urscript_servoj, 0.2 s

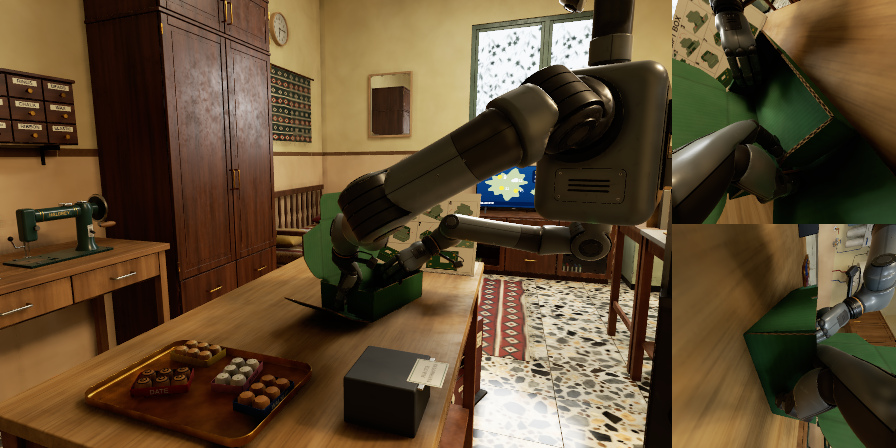R joints 1 23 -16 103 51 -46 -93, 585 -167 33, 73 -2 -69, 5 100 3, 4, tips 17 45 122, 25 64 123, 6 66 124, -14 67 121. L joints 47 44 -71 94 50 -45 -20, 593 83 26, 30 27 -91, -21 95 21, 26, tips 21 -33 125, 24 -50 116, 6 -101 124, -16 -83 121. Torso joints 694. Camera -71 909 400, 62 -77 -15, -78 -63 -1
servoj([0.0218, 0.3950, -0.2734, 1.8017, 0.8953, -0.7973, -1.6261]) # right
rq_move(245) # right
set_thumb([0.017, 0.045, 0.122]) # right
set_index([0.025, 0.064, 0.123]) # right
set_middle([0.006, 0.066, 0.124]) # right
set_ring([-0.014, 0.067, 0.121]) # right
servoj([0.8266, 0.7597, -1.2445, 1.6358, 0.8676, -0.7874, -0.3555]) # left
rq_move(186) # left
set_thumb([0.021, -0.033, 0.125]) # left
set_index([0.024, -0.050, 0.116]) # left
set_middle([0.006, -0.101, 0.124]) # left
set_ring([-0.016, -0.083, 0.121]) # left
set_torso([0.694])

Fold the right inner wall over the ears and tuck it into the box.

servoj([0.0102, 0.4025, -0.2763, 1.7797, 0.9412, -0.7491, -1.7075]) # right
rq_move(254) # right
set_thumb([0.022, 0.075, 0.105]) # right
set_index([0.024, 0.051, 0.119]) # right
set_middle([0.006, 0.057, 0.121]) # right
set_ring([-0.014, 0.062, 0.119]) # right
servoj([0.8312, 0.7849, -1.2236, 1.6789, 0.8889, -0.8132, -0.3342]) # left
rq_move(131) # left
set_thumb([0.019, -0.018, 0.124]) # left
set_index([0.026, -0.070, 0.122]) # left
set_middle([0.006, -0.109, 0.124]) # left
set_ring([-0.017, -0.091, 0.121]) # left
